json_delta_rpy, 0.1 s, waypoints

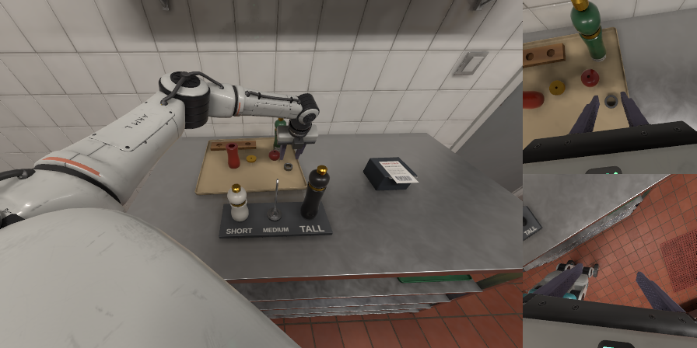R 396 -351 324, 0 0 -100, 0 -100 0, 128. L 668 292 68, 31 25 -92, 63 -78 0, 51. Base. Head 36 43. Camera 137 48 503, 59 43 -68, 59 -81 0

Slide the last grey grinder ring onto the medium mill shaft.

{"right": {"position": {"x": 0.1, "y": 0.1, "z": 0.0}}, "left": {"position": {"x": 0.0, "y": 0.0, "z": -36.0}}, "head": {"pan": -0.5, "tilt": -0.2}}
